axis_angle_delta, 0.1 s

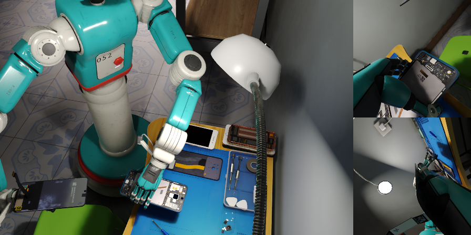R 334 -319 169, 29 37 88, 52 72 -47, 19, tips 37 69 49, 18 95 64, 2 101 67, -12 96 64, -26 82 55. L 414 -120 62, -20 -17 -97, -45 89 -6, 63, tips 17 11 77, 14 -70 80, 2 -66 85, -9 -65 81, -24 -81 57. Camera 756 -271 782, -50 39 -77, 62 79 0

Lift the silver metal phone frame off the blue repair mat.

right position: 0.0 0.0 0.0; gripper: 2.0; thumb: 0.0 0.0 0.0; index: 0.0 0.0 0.0; middle: 0.0 0.0 0.0; ring: 0.0 0.0 0.0; little: 0.0 0.0 0.1
left position: 0.1 0.1 0.1; rotation: 0.69 -0.72 -0.06 0.1; gripper: 5.5; thumb: -0.6 -0.4 0.0; index: 0.0 1.1 0.2; middle: 0.1 0.9 0.0; ring: 0.1 0.9 0.1; little: 0.0 0.1 0.1
